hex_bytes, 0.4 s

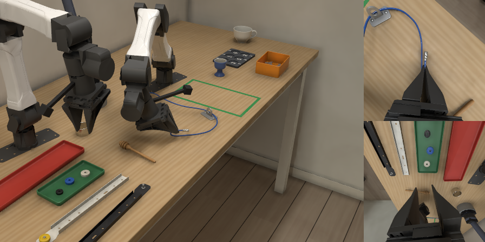R -237 604 984, 11 99 12, -92 6 38, 34. L -3 726 1182, 41 90 14, 0 15 -99, 2. Camera 756, 1 51 86, 100 -2 0

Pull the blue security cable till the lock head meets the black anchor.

8007FE7FC8008008008B47977FE8298177B581B8BF
